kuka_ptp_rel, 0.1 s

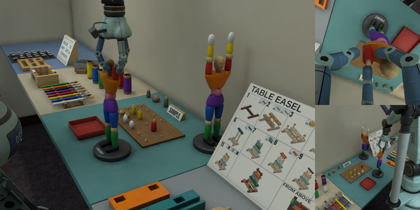R joints 6 5 115 1 52 -114, 389 -43 318, -1 0 -100, -30 95 0, 31, tips 0 -23 147, 20 12 147, -21 12 147. Torso joints 287. Base. Camera 318 -963 593, 20 90 -40, 98 -20 2

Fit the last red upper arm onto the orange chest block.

PTP_REL {A1 0.01, A2 -0.59, A3 -0.73, A4 -0.01, A5 1.33, A6 0.00}
GRIP(30.8)
